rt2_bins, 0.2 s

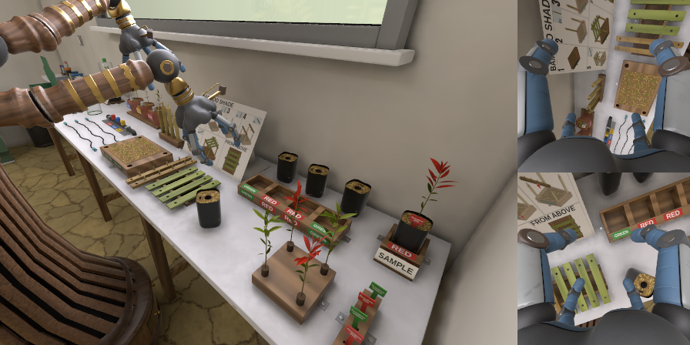R 635 -159 207, 46 0 -89, -63 -71 -33, 132, tips 0 -76 179, 76 0 179, 0 76 179, -75 0 179. L 519 203 367, 32 -3 -95, -31 -95 -8, 195, tips 0 110 179, 110 0 179, 0 -110 179, -110 0 179. Base. Camera 410 -882 561, 40 75 -53, 89 -46 2

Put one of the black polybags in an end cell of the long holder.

0 128 128 128 128 128 128 83 128 128 128 128 128 128 128 128 128 128 128 128 128 128 128 128 128 128 0 128 128 128 128 128 128 128 128 128 128 128 128 126 91 138
